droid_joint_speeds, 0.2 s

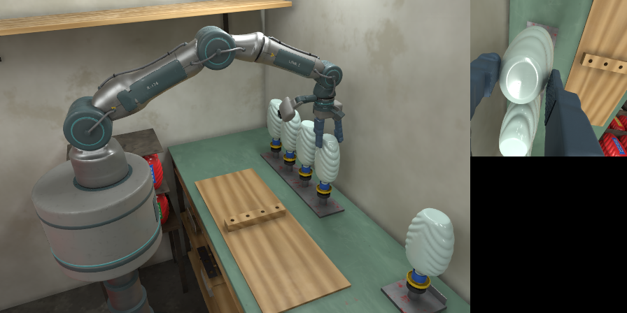R joints 6 60 55 1 66 -91, 760 -67 284, 0 2 -100, -100 9 0, 62. Torso joints 357. Base. Camera 103 -1009 867, 29 82 -49, 93 -36 -5

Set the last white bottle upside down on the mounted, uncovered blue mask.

[0.02, -0.01, 0.01, 0.01, -0.02, -0.31, 0.42, 0.000, 0.000, 0.000, 0.00]
